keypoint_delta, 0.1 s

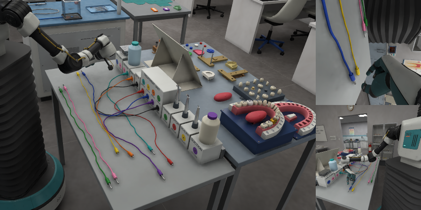R -376 961 1751, -43 71 56, -79 -1 -61, 13, tips 15 27 124, 15 66 125, 7 44 74, -10 41 65, -22 39 60. Base. Camera 1022, 5 57 82, 100 -9 0

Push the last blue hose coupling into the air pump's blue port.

R496513498513501506504502503t500499500i500499500m500500500r500500500l500500500 B500500500
